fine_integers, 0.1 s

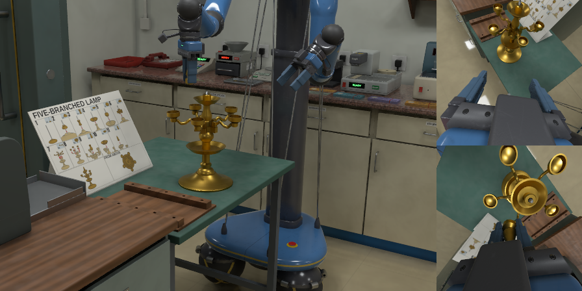R 668 10 345, -1 0 -100, 56 83 0, 29. L 443 255 324, 56 -44 -71, -62 -79 -1, 94. Base. Camera 2198 1084 673, -81 -51 -28, -54 84 2
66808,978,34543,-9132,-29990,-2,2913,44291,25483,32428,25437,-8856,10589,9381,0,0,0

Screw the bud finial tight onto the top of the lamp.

66993,3968,36005,-5154,-31009,13,0,44264,25483,32439,25433,-8858,10591,9381,1,-9,3
